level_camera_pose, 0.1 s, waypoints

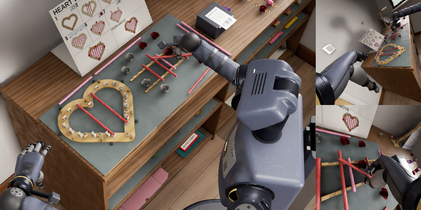R 165 1583 1313, 0 100 0, -14 0 99, 6, tips 15 32 124, 15 62 126, 7 44 74, -10 40 66, -22 39 59. L -271 1373 685, 8 91 40, -8 40 -91, 96, tips 15 12 123, 21 -106 124, 4 -106 125, -13 -107 122, -28 -104 102. Camera 1621, 5 83 56, 100 -5 0
R541896578500600500486500599006t500500500i500500500m500500500r500500500l500500500 L432843421508591540492540409096t500500500i500500500m500500500r500500500l500500500

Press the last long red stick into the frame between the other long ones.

R541896578500600500487500599000t500507500i501491500r500500499 L432843421508592539493540409096
